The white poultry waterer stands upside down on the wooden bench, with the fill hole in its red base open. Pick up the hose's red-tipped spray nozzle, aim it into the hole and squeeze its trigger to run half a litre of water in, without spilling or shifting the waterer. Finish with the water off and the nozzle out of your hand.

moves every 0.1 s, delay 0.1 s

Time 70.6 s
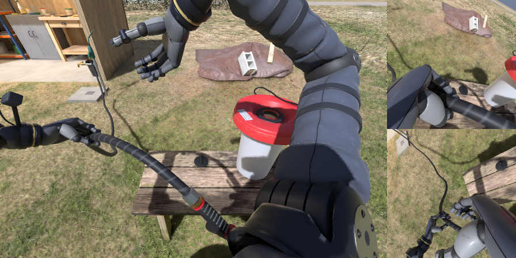C539 R463524341408537486517569570076t515501624i521592626m504592625r488593621l472593608e571528340 L425583344584554507517486402002t501468622i521453623m503449625r489430621l479403604e386566237 E455539

R483515486507498483500t500501500i500499500r500499500
R488516486506499483500m500499500
R493516487504499484500t500499500
R498516487503499484500l499504499
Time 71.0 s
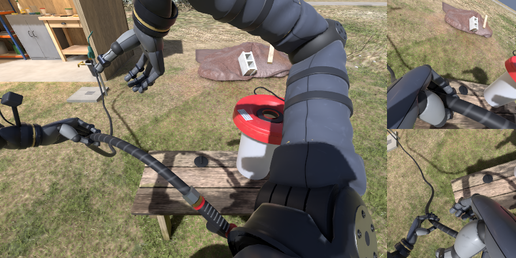C539 R456532336421560488530556577072t515503624i521591626m504591625r488591621l473589609e558517340 L425583344584554507517486402002t501468622i521453623m503449625r489430621l479403604e386566237 E455539

R501516487502500484500e476487499
R502516487502501483500
R501517488502501483500
R501516488502501485500
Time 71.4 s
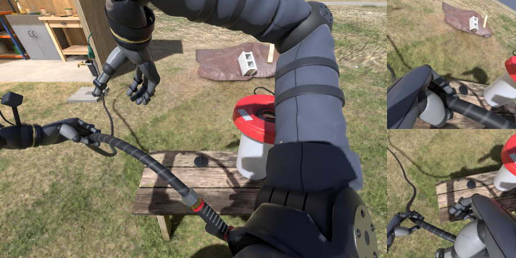C539 R456540331438578490543544579072t515503624i521591626m504590625r488591621l473592608e548511340 L425583344584554507517486402002t501468622i521453623m503449625r489430621l479403604e386566237 E455539

R502514488501501487500e482484491
R502510491501500489500e487485490
R502507493501500492500
R502503496500500496500
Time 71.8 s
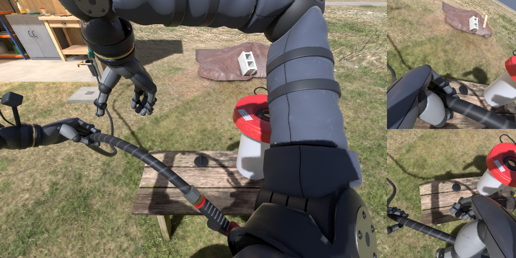C539 R457547327455589492551533579072t515503624i521591626m504590625r488591621l473592608e540505336 L425583344584554507517486402002t501468622i521453623m503449625r489430621l479403604e386566237 E455539

R501501498
R501499498500500500500
R501499498
hold
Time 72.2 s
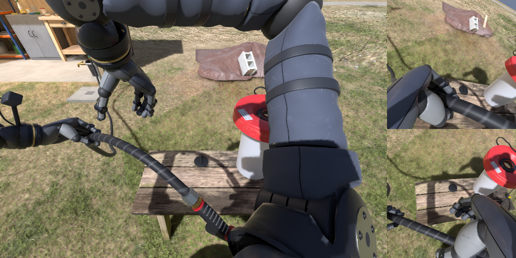C539 R457548327459591492553531579072t515503624i521591626m504590625r488591621l473592608e539504336 L425583344584554507517486402002t501468622i521453623m503449625r489430621l479403604e386566237 E455539

hold
hold
hold
hold
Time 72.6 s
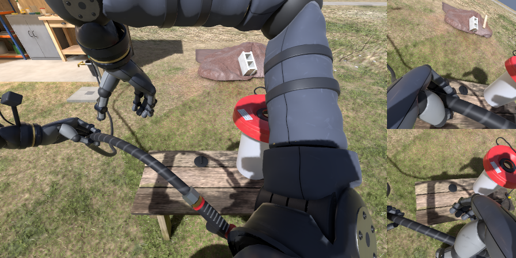C539 R457548327459591492553531579072t515503624i521591626m504590625r488591621l473592608e539504336 L425583344584554507517486402002t501468622i521453623m503449625r489430621l479403604e386566237 E455539

R501500498
hold
hold
hold
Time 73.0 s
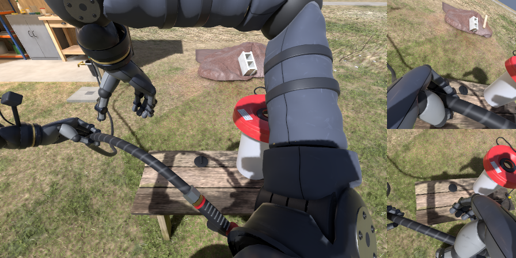C539 R457549327459591492553531579072t515503624i521591626m504590625r488591621l473592608e539504336 L425583344584554507517486402002t501468622i521453623m503449625r489430621l479403604e386566237 E455539

hold
hold
hold
hold
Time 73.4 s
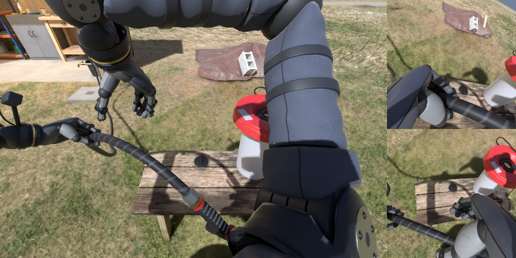C539 R457549327459591492553531579072t515503624i521591626m504590625r488591621l473592608e539504336 L425583344584554507517486402002t501468622i521453623m503449625r489430621l479403604e386566237 E455539

hold
hold
hold
hold
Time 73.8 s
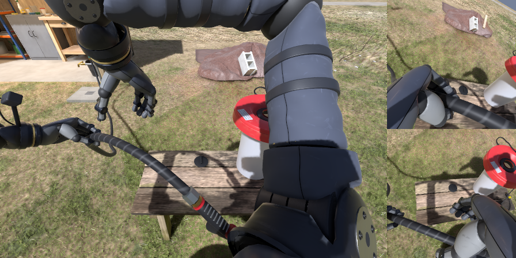C539 R457549327458591492553531579072t515503624i521591626m504590625r488591621l473592608e539504336 L425583344584554507517486402002t501468622i521453623m503449625r489430621l479403604e386566237 E455539

R500504498t500505500i500496500m500495500r500495500l500495501
R498511498499499500500
R495521498498499500500t500505500i500496500m500495500r500495500l500495501
R494528498497498501500t500505500i500495500m500496500r500495500l499500499
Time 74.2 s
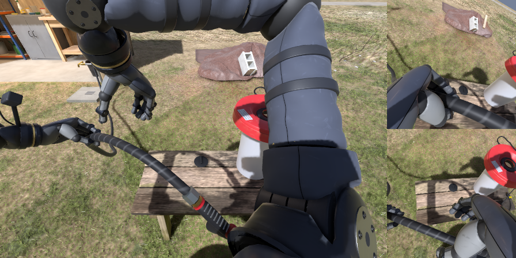C539 R457551327459591491552532579066t515507624i521588626m504587625r488588621l473586610e538504337 L425583344584554507517486402002t501468622i521453623m503449625r489430621l479403604e386566237 E455539

R492533497497498501500t499500500i500501500m500499500l499501499e492514510
R491533496497498501500t500506500i500497500m500498500r500494500l499499498e489514510
R491531495498498500500t500503500i500497500m500496500r500497500l499505498e487511508
R491526495498499500500t500504500i500496500m500495500r500495500l499497498e487509505
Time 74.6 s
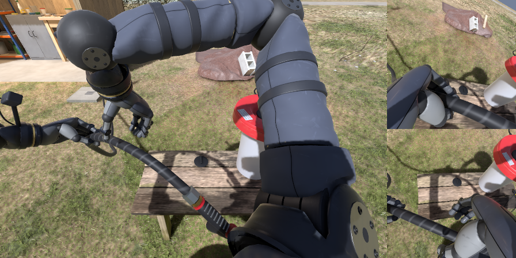C539 R453565326458590486550536579060t515510624i521585626m504584626r488582621l473582611e535510340 L425583344584554507517486402002t501468622i521453623m503449625r489430621l479403604e386566237 E455539

R492521495t500504500i500495500m500495500l500498499e488507504
R494516496t500504500i500495500m500496500l500496500
R496511496i500495500l500498500
R497507497t500510499i500495499m500496499
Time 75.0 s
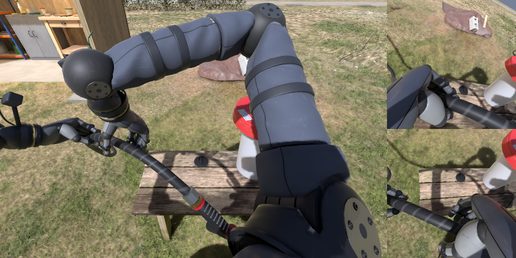C539 R449575325458589484549537579048t515516624i521579626m504578626r488577621l473580609e530513342 L425583344584554507517486402002t501468622i521453623m503449625r489430621l479403604e386566237 E455539

R499503498t500501500i500499500m500499500
Rm500501500
hold
Rm500501500
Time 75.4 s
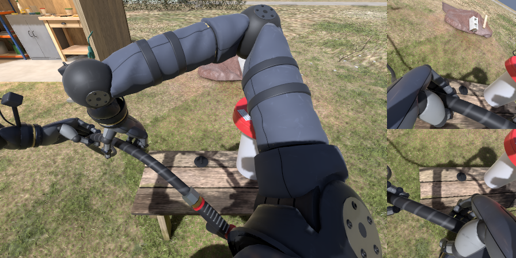C539 R448577324458589484549537579042t515519624i521576625m504576625r488577621l473579609e528513342 L425583344584554507517486402002t501468622i521453623m503449625r489430621l479403604e386566237 E455539

hold
hold
hold
Rt500504500i500495500m500496500r500496500l500496500
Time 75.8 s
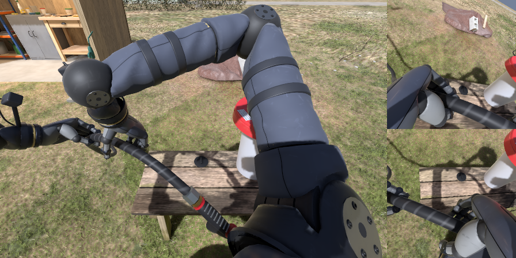C539 R448577324458589484549537579044t515518624i521577626m504577625r488577621l473579609e528513342 L425583344584554507517486402002t501468622i521453623m503449625r489430621l479403604e386566237 E455539

Rt500505500m500495500r500495500l500495500
Ri500494500m500495500r500495500l500495500
Rt500504500i500494500m500495500r500495500l500495500
Rt500504500i500494500m500495500r500495500l500495500
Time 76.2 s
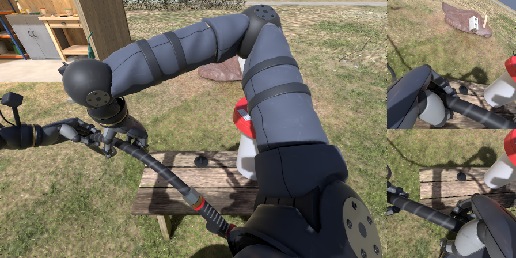C539 R448577324458589484549537579035t515522624i521572626m504572625r488573621l473574609e528513342 L425583344584554507517486402002t501468622i521453623m503449625r489430621l479403604e386566237 E455539

Rt500504500i500494500m500495500r500495500l500495500
Rt500504500i500494500m500495500r500495500l500495500
Rt500504500i500494500m500495500r500495500l500495500
Rt500505500i500494500m500495500r500495500l500495500
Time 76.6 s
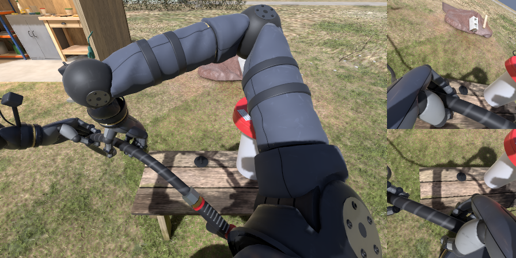C539 R448577324458589484549537579024t515526624i521564626m504566625r488566622l473568609e528513342 L425583344584554507517486402002t501468622i521453623m503449625r489430621l479403604e386566237 E455539

Rt500505500i500494500m500495500r500495500l500495500
Rt500505500i500494500m500495500r500495500l500495500
Rt500505500i500494500m500495500r500495500l500495500
Rt500505500i500493500m500495500r500495500l500495500
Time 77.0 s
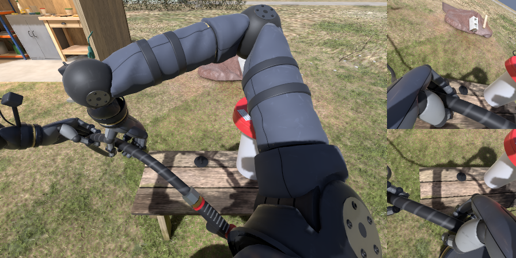C539 R448577324458589484549537579011t515532625i521557626m504559625r488560622l473562609e528513342 L425583344584554507517486402002t501468622i521453623m503449625r489430621l479403604e386566237 E455539

Rt500505500i500492499m500495500r500495500l500495500
Rt500502500i500496499m500495500r500495500l500495500
Rm500494500r500495500l500495500
Rm500494500r500495500l500495500
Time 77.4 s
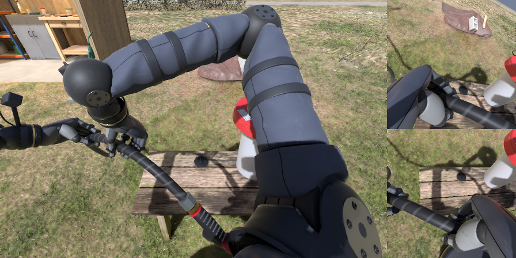C539 R448577325458589484549537579011t515530626i522558628m504553626r488554622l473555609e528513342 L425583344584554507517487402002t501468622i521453623m503449625r489430621l479403604e386566237 E455539

Rt500508498i499491497m500499499r500495500l500495500
Rt502526492i498480493m500496497r500496500
Rt505542481i497471488m501493495
Rt508552470i497465482m501489493
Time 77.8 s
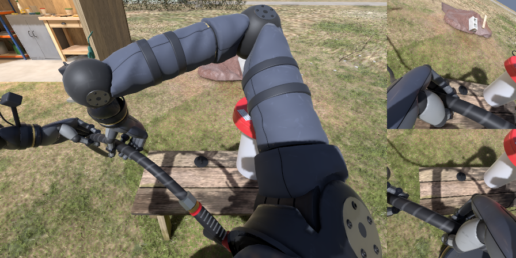C539 R448577325458589484549537578008t515530625i521557627m504548624r488548622l472550609e528513342 L425583344584554507516487402002t501468622i521453623m503449625r489430621l479403604e386566237 E455539

Rm501492495
Ri496469484m500496498l501498499
Rt508548472 L501495499494495497500
hold
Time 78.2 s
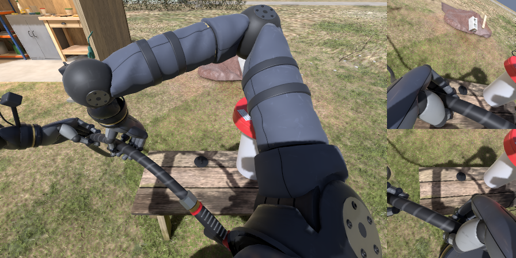C539 R448577325458589484550537578000t514534624i521552626m505541620r488547622l472549609e528513342 L425583344584553507516487402002t501468622i521453623m503449625r489430621l479403604e386566237 E455539

Rt508548472
hold
hold
hold
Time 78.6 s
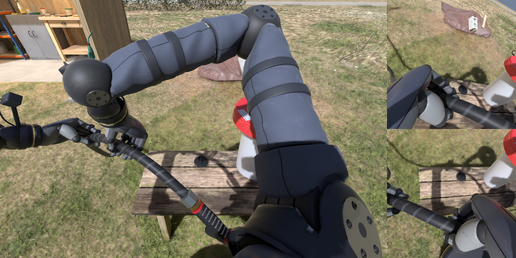C539 R448577325458589484550537578000t514534624i522553626m505541620r488547622l473548609e528513342 L425583344584553507516486402002t501468622i521453623m503449625r489430621l479403604e386566237 E455539

hold
hold
hold
L501494499m502515493l495511505
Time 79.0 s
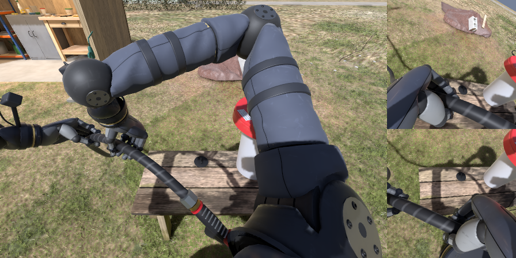C539 R448577325458589484550537578000t514534624i522552626m505541620r488547622l473548609e528513342 L425583344584553507516486402002t501468622i521453623m503449625r489430621l479403604e386566237 E455539

R500498497 Lt517463487i499506497m501505497r499499501l494508504
R499498497501500500500 L501494500494496497500t514499504i500476506m500477503r499487503l494502502
L500494501t514533504i500456505m499459502r498473501l495500502
R499497498500501500500 L500494501495497498500t515541501i501451501m500457500r499479500l495501502
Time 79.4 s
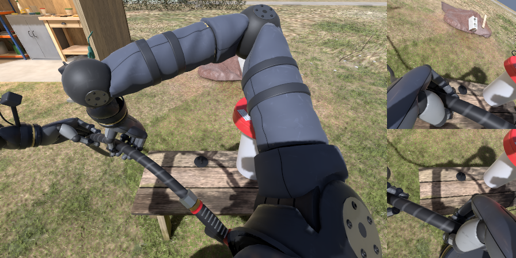C539 R448577325458590484550537578000t514534624i522552626m505541620r488547622l473548609e527513342 L425583344585553506516486402007t498469622i520449624m504445626r489425623l480398602e386566238 E455539

R498496500 L501496500t522541498i500468497r499486499l494502502
R498495501501501501500 L500497500496498500500t520528494i500486497m500486497r498490498l495504503
R499493500501501501500 L499499500497499500500t507508498l494505503
R500492500501501501500 L499499499t498496501r499495499l494505503
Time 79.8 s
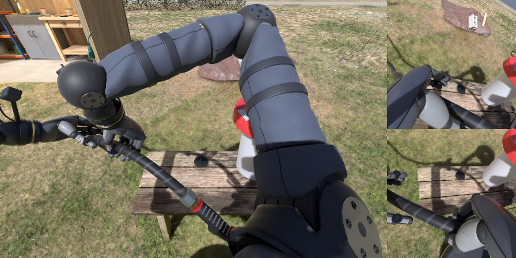C539 R447578324459590485552537577000t514534624i522553626m505541620r488547622l473548609e526513342 L425582346586552504515483403096t518514623i521401626m504402626r489403623l475394601e388565240 E455539

R500493500501501501500 L498499499498500500500t494492503l494506504
R500493500501502501500 L498499499t496494502l495508504
R499493500 L498499500499500500500
R499492500501501502500 L498499500499500501500t500497501m500502500r500502500l498503502
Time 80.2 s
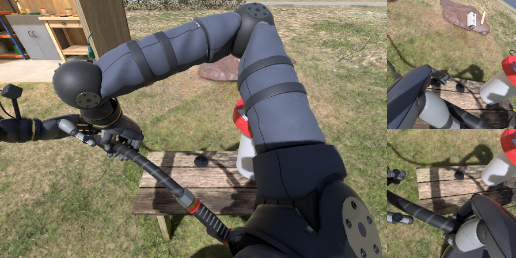C539 R446578325459590486554537576000t514534624i522553626m505541620r488547622l473548609e524512341 L424581347586551502514482403096t516510624i521398626m504399625r488398622l471396602e389565242 E455539

R499492500501501502500 L499499500499500501500t500488503i500505501m500505500r500506500l500499500
R500492500501502502500 L499499499499500501500t500479504i500509502m500507501l501500500
R500493500 L498499500499500501500t500479504i500509502m500506501r500505500
R500493499500500501500 L497499501499500501500t499487502i500503500r500503500l499503502
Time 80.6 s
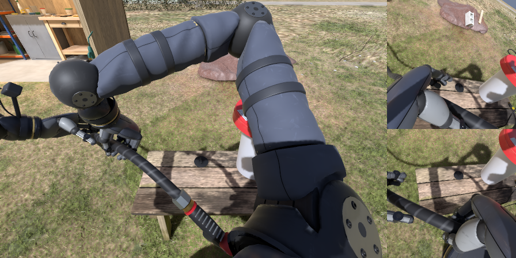C539 R445578325458590488556537574000t515534624i522553626m505541620r488547622l473548609e523512341 L424581347586551500511482402087t516506625i521403627m504403625r488403622l473394601e390564244 E455539

R500493498500500501500 L496499503t499494501i500499500m501500500l498503502
L493498505499499501500t500497500i500496499r500502500
R501493497501499501500 L490496506t500499500i500496499m500498499
R502493498 L488494507t501499500i500497499
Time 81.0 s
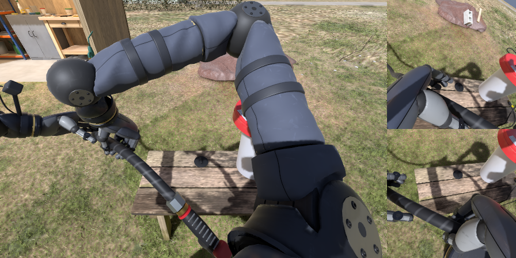C539 R444577326457590488558537573000t515534624i522553626m505541620r488547622l473547608e523512341 L423580349586551498509481402083t514503625i521405627m504406626r488406622l475395602e393563247 E455539

R502493499501499501500 L487492507t501501500l497501501
R503494500 L486488504t500507499i500495499m500493500r499490500l499502501
R504496501 L484483500500498500500r499489500
R505497504 L484478495500497500500
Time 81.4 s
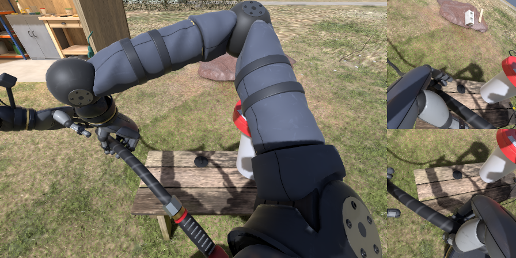C539 R444577327457590489559537572000t515534624i522553626m505541620r488547622l473547608e523512341 L418577352586551499510481402087t515504625i521401626m504403625r488404622l472398603e397559251 E455539

R506497506e510506504 L483475490m500499500r500499500
R506496508500499501500 L482474485500498501500e486487486
R506495511499501501500 L483476479500497500500e480489477
R506493514499504500500 L486479470500497500500r500501500
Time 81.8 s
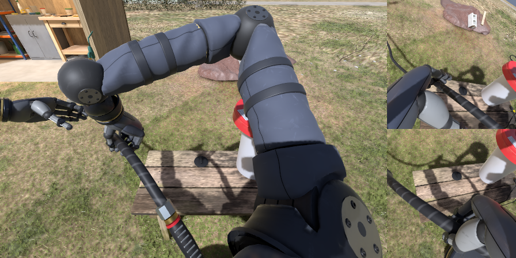C539 R446579330457590490560537571000t515533624i522554626m505541620r488547622l473547608e525514342 L410568349586552502513481403095t515508624i521398625m504398625r488397622l472399604e394554249 E455539

R507492517499506500500 L488483462500498500500
R507490520498508501500 L490485456501499500500
R507490522498510501500 L492488452501499500500
R507489523498512500500e507504502 L492489451500499500500
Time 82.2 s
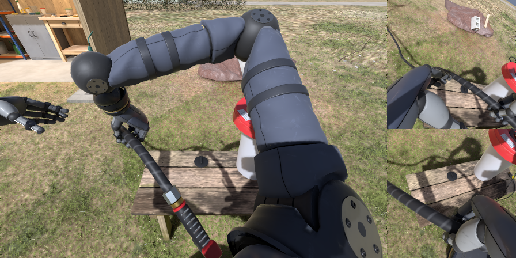C539 R448578339456589492568539563000t515534624i522553626m505541620r488547622l473547608e529515343 L404561335585552505517481403095t515508624i521398625m504398625r488398622l472399604e382554232 E455539

R507488523498512500500 L492489451500499500500e481499453
R507489523498512500500 L492489451500499499500
R509489523498512501500 L493489452500499499500
R513488522498513501500 L494492455
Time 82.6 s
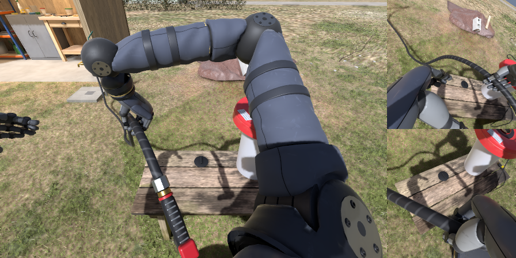C539 R451576349456590498579540546000t515534624i522553626m505541620r488547622l473547608e530516344 L400556314585552507520481404095t515508624i521398625m504398625r488398622l472399604e374554211 E455539

R516488522498513501500 L496493458500500500500
R519488521497514501500e514496498 L498495461
R521488521497515501500e515493496 L498496463
R522487520497515502500e515496498 L498497464
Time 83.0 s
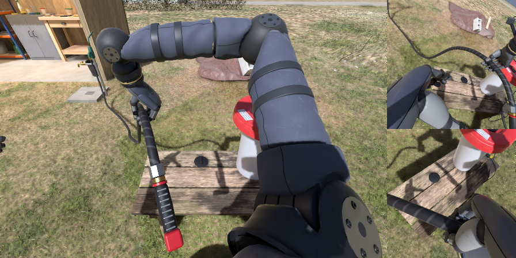C539 R456574360455589503586542527000t515534624i522553626m505541620r488547622l473548609e534516344 L398554297585551508521481404095t515508624i521398625m504398625r488398622l472399604e371555195 E455539

R522488520498515502500e515501500 L498497464
R521489519498514501500 L499497467
R519489516498513501500 L499498472
R514489511499510501500 L499499478
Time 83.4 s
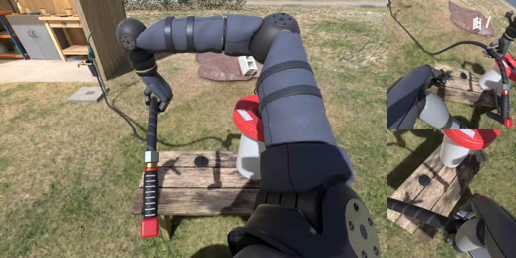C539 R465572369455589508589544506000t515534624i522553626m505541620r488547622l473548609e539516344 L397553282585551508520481404095t515508624i521398625m504398625r488398622l472399604e372556181 E455539

R510491507499507500500 L500499484
R506492502 L500498491
R504493499e502495497
Le500497499
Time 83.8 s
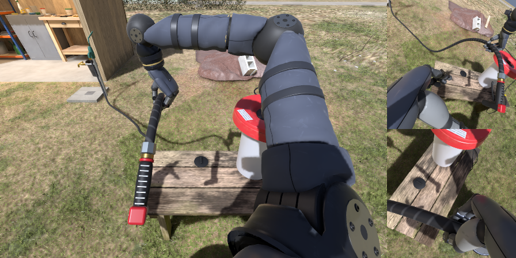C539 R468570374456589510590544496000t515534624i522553626m505541620r488547622l473549609e541517344 L396553276586551508520481404095t515508624i521398625m504398625r488398622l472399604e373557176 E455539

hold
R501493497501501501500
hold
hold
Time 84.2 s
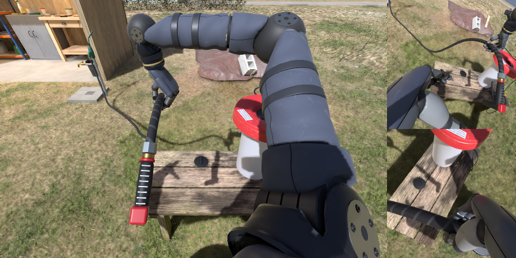C539 R469570374456589511589545496000t515534624i522553626m505541620r488547622l473549609e541516344 L396553276585551508520481404095t515508624i521398625m504398625r488398622l472399604e373556175 E455539

hold
hold
hold
L501500499
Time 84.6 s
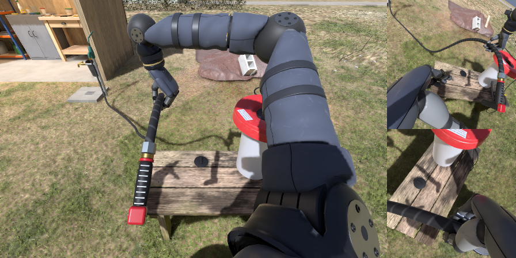C539 R469570374456589511589545496000t515534624i522553626m505541620r488547622l473549609e541516344 L396553276586551508520481404095t515508624i521398625m504398625r488398622l472399604e373556175 E455539

hold
hold
hold
hold
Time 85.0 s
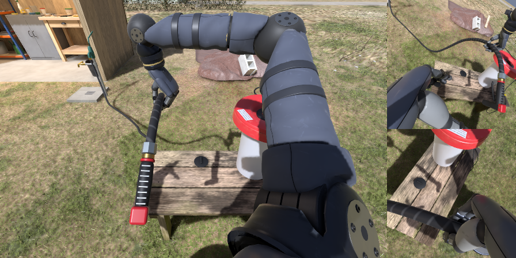C539 R469570374456589511589545496000t515534624i522553626m505541620r488547622l473549609e541516343 L396553276586551508520481404095t515508624i521398625m504398625r488398622l472399604e373556176 E455539

hold
hold
hold
hold
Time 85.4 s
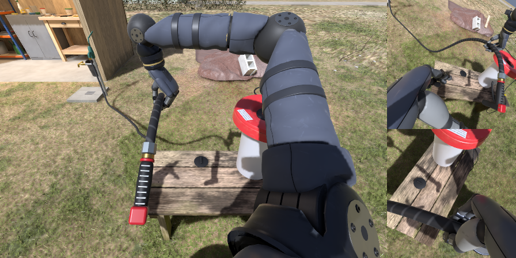C539 R469570374456589511589545496000t515534624i522553626m505541620r488547622l473549609e541516343 L396553276586551508520481404095t515508624i521398625m504398625r488398622l472399604e373556176 E455539

hold
hold
hold
R502496498 L501502498
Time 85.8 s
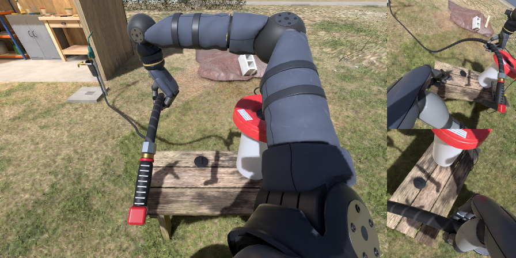C539 R469570374456589511589545496000t515534624i522553626m505541620r488547622l473549609e541516343 L396553276586551508520481404095t515508624i521398625m504398625r488398622l472399604e373556176 E455539

R502499498e501504499 L501505498e500505500
R502503497e501509499 L501509498e500510500
R501506497e501512498 L500512498e500514500
R501509497e501514498 L500514498e500516500
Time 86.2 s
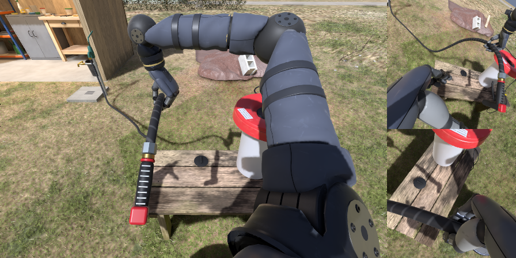C539 R469571374456589511589545496000t515534624i522553626m505541620r488547622l473549609e541516344 L396553276586551508520481404095t515508624i521398625m504398625r488398622l472399604e373556175 E455539

R502512498e501517499 L501517498e500519500
R502515498e501519499 L501520498e500521500
R502518498e501521499 L501524498e500523499
R501521497e501522500 L501527498e500524499
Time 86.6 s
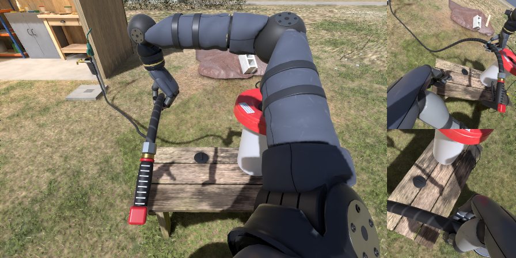C539 R469571374456589511589545496000t515534624i522553626m505541620r488547622l473549609e541516344 L396553276586551508520481404095t515508624i521398625m504398625r488398622l472399604e373556175 E455539

R501517497e501520500 L501523498e500522500
R502514497e501518499 L500519498e500520500
R502513498e501518499 L500518498e500520500
R502513498e501518499 L501519499e500520500
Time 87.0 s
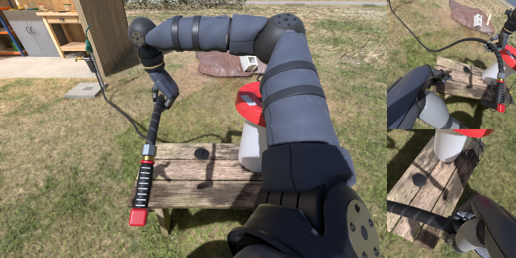C539 R469572374456589511589545496000t515534624i522553626m505541620r488547622l473549609e542516344 L396555276586551508520481404095t515508624i521398625m504398625r488398622l472399604e373556175 E455539

R501512498e501518499 L501518499e500519501
R502514498e501518499 L501519498e500520500
R502514497e501518499 L501519498e500520500
R502513497e501518499 L501519499e500519500
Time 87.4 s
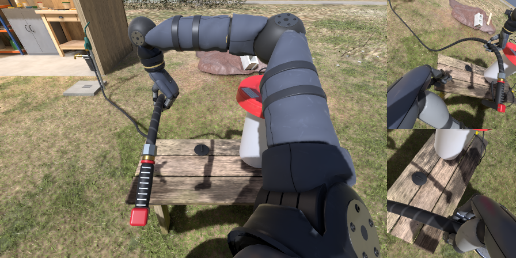C539 R469572374456589511589545496000t515534624i522553626m505541620r488547622l473549609e541517344 L396555276586551508520481404095t515508624i521398625m504398625r488398622l472399604e373556175 E455539

R501513498e500518499 L500519499e500520500
R501514498e500519499 L500519498e500520500
R501514498e500519499 L501519498e500521500
R502515498e501519499 L501520499e500521500
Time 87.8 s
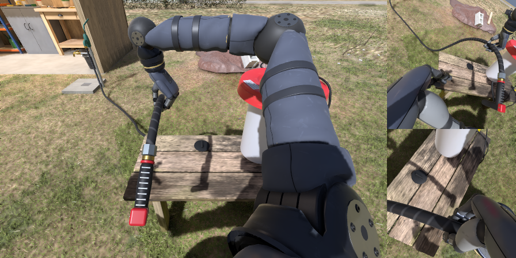C539 R469572374456589511589545496000t515534624i522553626m505541620r488547622l473549609e541516344 L396555276586551508520481404095t515508624i521398625m504398625r488398622l472399604e373556175 E455539

R502515498e501519499 L501521499e500521500
R502514498e501519499 L500520499e500521500
R501514498e501519499 L500519498e500520500
R501514498e501519499 L500519498e500520500
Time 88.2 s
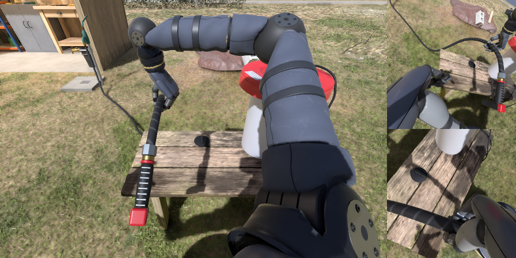C539 R469572374456589511589545496000t515534624i522553626m505541620r488547622l473549609e541516344 L396555276586551508520481404095t515508624i521398625m504398625r488398622l472399604e373556175 E455539

R502513498e501519499 L501520499e500521500
R502513498e501519499 L501520499e500521500
R502513498e501519499 L501520499e500521500
R501515498e500519499 L500521499e500521500
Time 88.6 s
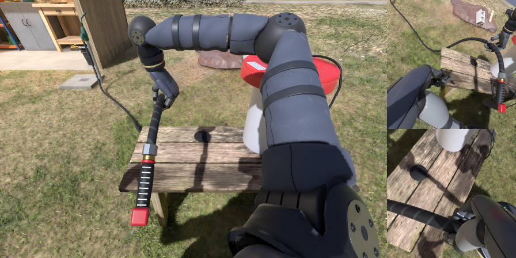C539 R469571374456589511589545496000t515534624i522552626m505541620r488547622l473549609e542516344 L396555276586551508520481404095t515508624i521398625m504398625r488398622l472399604e373556175 E455539

R501515499e500519499 L500520499e500521500
R501516499e500520499 L500520499e500521500
R501517499e500521499 L500521499e500522500
R501518498e500522500 L500522499e500523500
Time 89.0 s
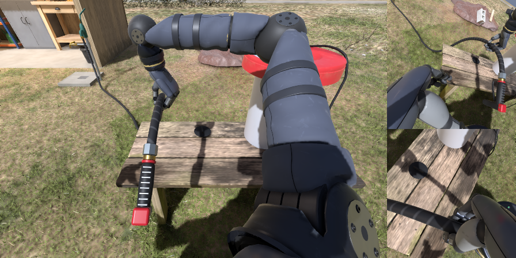C539 R469571374456589511589545496000t514534624i522552626m505541620r488547622l473549609e542516344 L396554276586551508520481404095t515508624i521398625m504398625r488398622l472399604e373556175 E455539

R501518499e500521500 L500521499e500522500
R501518499e500520500 L501520499e500521500
R501517499e499520500 L501519499e500520500
R500518499e499520500 L500520500e500521500
